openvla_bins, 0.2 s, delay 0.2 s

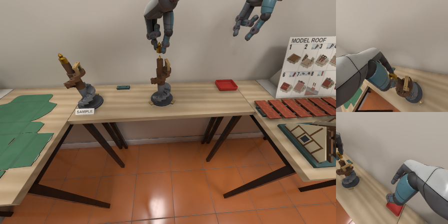R 303 -319 469, -27 74 62, -40 -67 63, 22, tips 21 28 153, 23 88 155, 9 54 93. L -35 -259 461, -3 66 75, 75 52 -42, 9, tips 22 -37 153, 23 -79 154, 9 -55 79. Base. Camera 433, 0 -68 -73

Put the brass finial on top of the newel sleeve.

128 128 128 128 128 128 48 128 128 128 128 128 128 128 128 128 128 129 129 128 128 128 0 128 128 128 128 128 128 128 128 128 128 128 128
